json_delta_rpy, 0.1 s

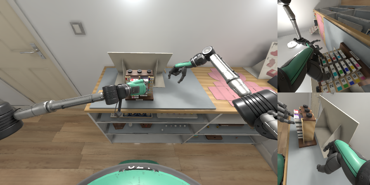R 590 -240 143, -26 23 -94, 65 76 1, 35, tips 15 12 124, 15 81 125, 7 44 74, -10 40 66, -21 39 60. L 491 -2 167, 87 -3 -50, 3 100 0, 38, tips 15 -10 124, 15 -83 125, 6 -44 74, -10 -40 66, -21 -39 60. Base. Head 0 45. Camera 100 0 543, 68 0 -74, 0 -100 0

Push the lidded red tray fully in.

{"left": {"position": {"x": -1.9, "y": 0.0, "z": 2.6}}}
